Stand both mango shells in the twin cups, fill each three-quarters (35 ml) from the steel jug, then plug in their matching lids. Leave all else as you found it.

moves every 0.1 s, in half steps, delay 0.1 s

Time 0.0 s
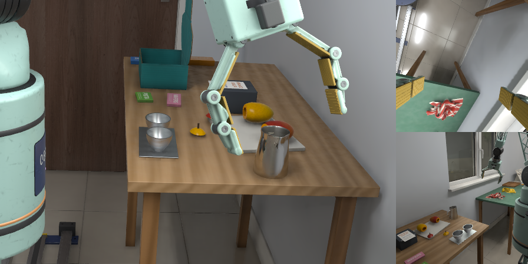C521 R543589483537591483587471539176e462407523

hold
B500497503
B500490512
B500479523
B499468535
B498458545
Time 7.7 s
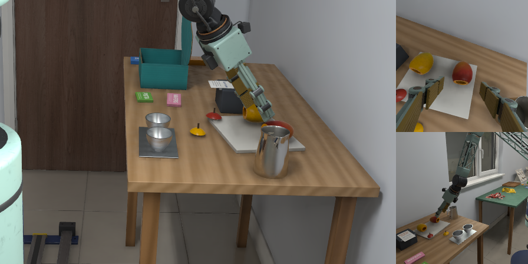C521 R549632649553582523540500408094e477457586

hold
R496500521
R493502540500500500497
R500512544
R512524528500500497496
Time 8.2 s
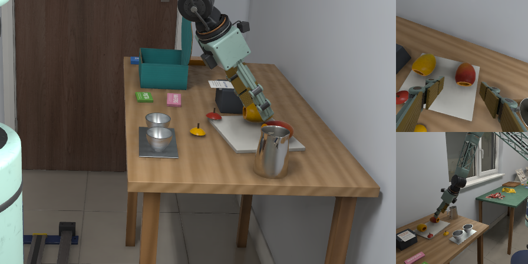C521 R548632654553582523540500408094e476458587

R527534495501498499500
R536542468
R540546472
R535548498
R526542508
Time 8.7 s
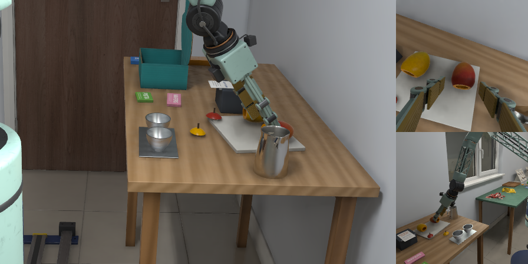C521 R555642652553582523540500408090e483466590

R520530508501500499497
R511518505
R509510505
R506504503500500500500
R501502501
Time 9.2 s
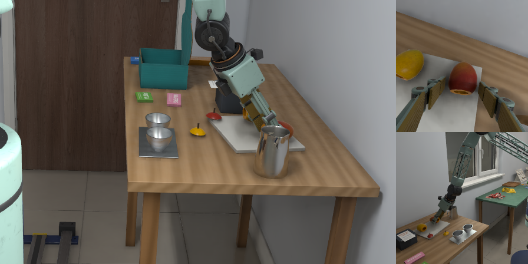C521 R560649654553581523540500408087e487474592

hold
R500500500500500500474
hold
hold
hold
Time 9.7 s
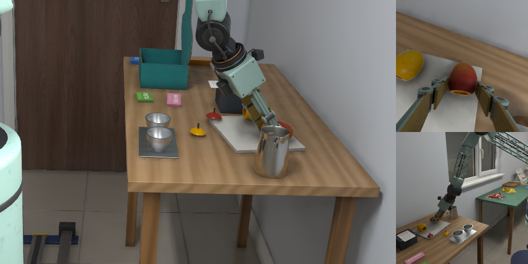C521 R560650654553582523540500408070e487474593

hold
hold
R499476501501500499500
R493452499504500501500
R469432490510504515500
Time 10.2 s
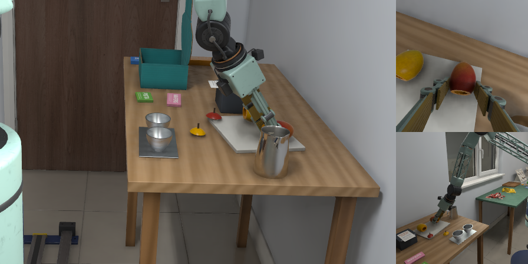C521 R560649655553581523540500408064e487473592

R441432481515506534500
R423442477517500549500
R417454474515494560500
R414466471512494569500
R407466470512498572500
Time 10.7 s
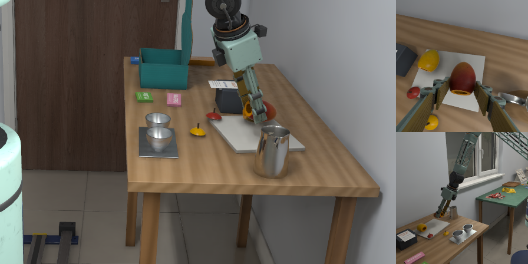C521 R545633650528590532535521409064e486454577

R404470470508502573500
R404470470501504575500
R401474468489502575500
R400478466482498574500
R399484468474494572500
